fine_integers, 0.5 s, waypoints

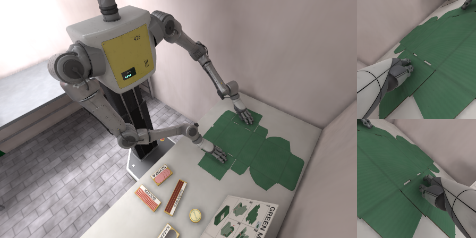R 508 117 782, 7 2 -100, 96 27 7, 40, tips 30 104 101, 29 154 104, 5 166 110, -19 156 105. L 498 498 784, 6 -2 -100, -98 21 -7, 38, tips 30 -105 101, 28 -152 108, 5 -166 110, -19 -156 106. Base. Camera 725 -344 1723, -45 45 -77, 75 66 -5
50810,11685,78246,18765,24635,850,3963,3044,10443,10075,2899,15447,10438,481,16604,10963,-1871,15607,10550,49840,49811,78358,-19551,24104,-878,3803,3050,-10488,10086,2823,-15239,10807,477,-16584,10981,-1897,-15606,10552,0,0,0

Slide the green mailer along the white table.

49967,11449,76113,18769,24649,874,3886,3057,10519,10035,2861,15457,10475,423,16508,11060,-1885,15548,10577,48858,49940,76223,-19544,24080,-851,3805,3032,-10353,10234,2921,-15385,10544,485,-16565,11004,-1914,-15567,10580,10,-2,0
